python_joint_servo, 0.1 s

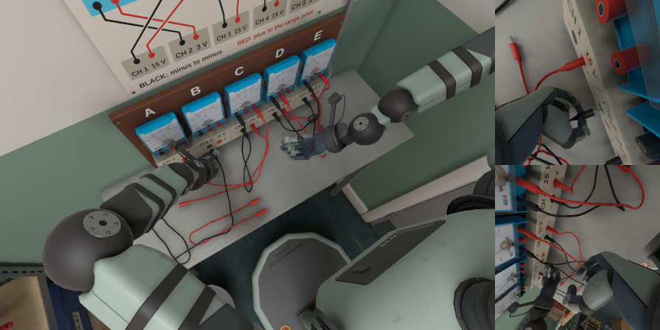R joints 110 49 42 136 5 24 89, 422 -47 173, 51 86 -4, 2 -6 -100, 11, tips 14 23 90, 14 57 91, 5 36 62, -8 34 55. L joints 106 25 33 99 12 3 96, 541 90 56, 45 -79 -42, 9 -42 90, 2, tips 14 -28 91, 19 -46 93, 6 -38 52, -9 -36 47. Torso joints 760. Base. Camera 222 179 762, 32 -20 -93, -55 -84 -1
right.servo_j([1.925, 0.863, 0.727, 2.381, 0.083, 0.424, 1.552])
right.gripper.move(0.011)
right.move_thumb(0.014, 0.023, 0.090)
right.move_index(0.014, 0.057, 0.091)
right.move_middle(0.005, 0.036, 0.062)
right.move_ring(-0.008, 0.034, 0.055)
left.servo_j([1.858, 0.438, 0.577, 1.732, 0.204, 0.045, 1.678])
left.gripper.move(0.002)
left.move_thumb(0.014, -0.028, 0.091)
left.move_index(0.019, -0.046, 0.093)
left.move_middle(0.006, -0.038, 0.052)
left.move_ring(-0.009, -0.036, 0.047)
torso.move(0.760)
base.move(0.000, 0.000, 0.000)

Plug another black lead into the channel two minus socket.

right.servo_j([1.924, 0.862, 0.727, 2.379, 0.083, 0.422, 1.553])
right.move_thumb(0.013, 0.022, 0.090)
right.move_index(0.014, 0.056, 0.091)
right.move_middle(0.005, 0.037, 0.062)
left.servo_j([1.841, 0.455, 0.585, 1.725, 0.178, 0.061, 1.682])
left.gripper.move(0.000)
left.move_thumb(0.017, -0.038, 0.086)
left.move_index(0.017, -0.036, 0.087)
